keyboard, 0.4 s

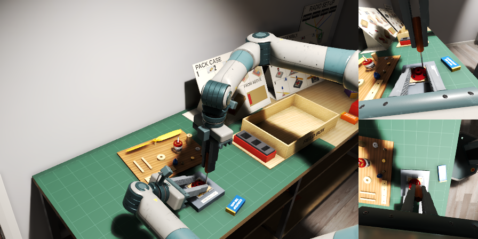R 125 710 806, 1 100 0, 59 -1 -81, 17. L 99 787 802, 70 37 61, 66 0 -75, 45. Base. Camera 835, 3 56 83, 100 -5 0

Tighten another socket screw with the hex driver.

R> a1 s1 e16 x17
